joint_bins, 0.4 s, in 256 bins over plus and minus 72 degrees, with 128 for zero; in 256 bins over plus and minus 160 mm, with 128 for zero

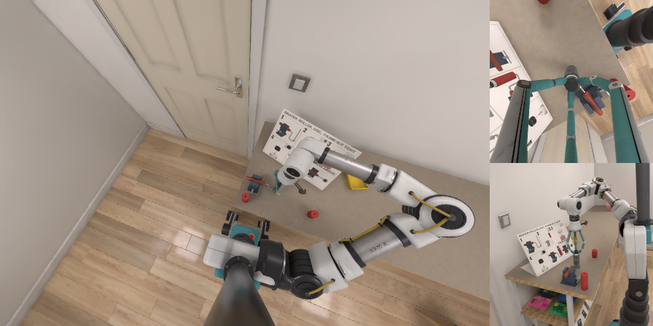R joints 136 44 -115 125 -66 78 143, 378 -108 152, 0 0 -100, -33 94 0, 24, tips 0 -18 199, 16 11 199, -16 8 199. Torso joints 247. Base. Camera 147 8 945, 35 10 -93, 26 -97 0

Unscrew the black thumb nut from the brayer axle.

120 130 138 128 125 134 46 12 128 130 128 126 125 127 132 127 127 127 128 128 128
